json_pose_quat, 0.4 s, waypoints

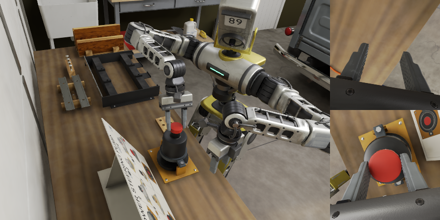R 398 71 198, 14 31 -94, 91 -42 -1, 46. L 400 280 182, 0 0 -100, -100 3 0, 50. Base. Camera 913 547 828, -54 -57 -63, -76 65 6
{"right": {"position": [0.398, 0.071, 0.198], "rotation": [0.096, -0.830, -0.530, -0.144], "gripper": 0.046}, "left": {"position": [0.400, 0.280, 0.182], "rotation": [0.000, -0.697, 0.717, -0.001], "gripper": 0.050}, "base": [0.000, 0.000, 0.000]}

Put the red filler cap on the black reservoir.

{"right": {"position": [0.398, 0.071, 0.190], "rotation": [0.096, -0.830, -0.530, -0.143], "gripper": 0.040}, "left": {"position": [0.401, 0.280, 0.182], "rotation": [0.001, -0.699, 0.715, 0.002]}, "base": [-0.001, 0.000, 0.000]}
